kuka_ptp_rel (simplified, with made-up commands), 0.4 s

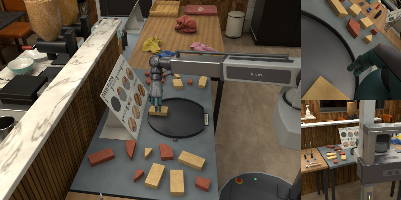R joints 9 80 236 33 -97 -117, 699 -8 871, 0 1 -100, -28 96 1, 66, tips 15 7 122, 24 88 123, 6 88 123, -9 32 77, -18 32 68. Torso joints 700. Base. Camera 311 1068 1745, 30 -75 -59, -93 -36 -2

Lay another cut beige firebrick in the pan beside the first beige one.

PTP_REL {A1 -9.50, A2 0.25, A3 5.2, A4 -3.08, A5 -4.79, A6 -7.89}
GRIP(40.1)
SET_thumb({thumb_x 0.1, thumb_y 10.4, thumb_z 0.0})
SET_index({index_x 0.0, index_y -13.5, index_z 0.1})
SET_middle({middle_x 0.0, middle_y -9.3, middle_z -0.9})
